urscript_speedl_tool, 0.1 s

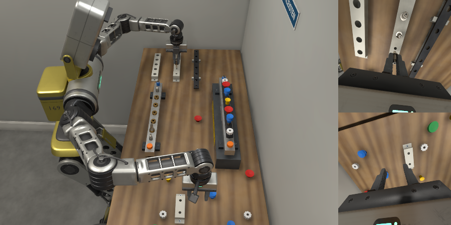R 84 981 561, 0 100 0, -100 0 6, 46. L 25 1026 1415, 0 100 0, 100 0 -6, 10. Base. Camera 1113, -1 71 70, 100 2 0

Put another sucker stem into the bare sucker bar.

speedl(in_tool([0.000, 0.000, 0.000, 0.00, 0.00, 0.00]), a=5) # right
rq_move(148) # right
speedl(in_tool([-0.203, -0.037, -0.023, 0.00, 0.00, 0.00]), a=5) # left
rq_move(254) # left
set_base([0.000, 0.000, 0.00])
